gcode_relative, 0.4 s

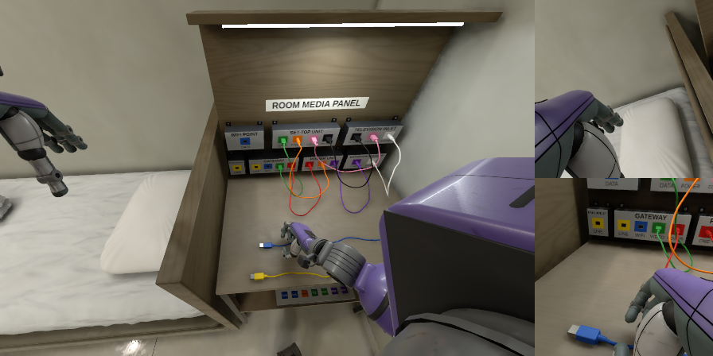R 330 -189 823, 28 45 -85, 90 -44 6, 15, tips 17 26 106, 17 68 108, 6 44 74, -10 40 66. L 468 153 1187, 0 0 -100, -100 0 0, 96, tips 15 12 123, 21 -106 124, 4 -106 125, -13 -107 122. Base. Head -27 46. Camera 131 -36 1376, 62 -31 -72, -45 -89 0

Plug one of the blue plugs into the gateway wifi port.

T1 G91 G1 X-0.6 Y12.7 Z-9.6 A0.1 B0.2 C0.7 S15.0
